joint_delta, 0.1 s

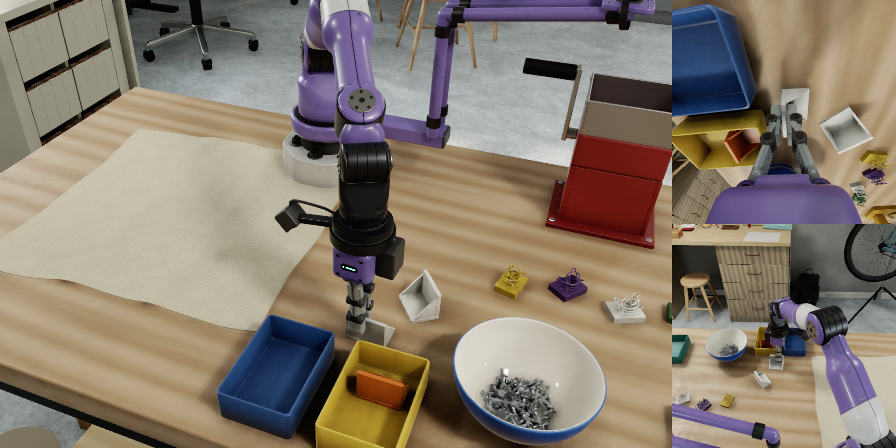R joints -27 46 75 0 60 -58, 365 189 39, 0 0 -100, -100 8 0, 4. Camera 880 362 567, -75 -30 -59, -37 93 0

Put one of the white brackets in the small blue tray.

R502482486500532499496
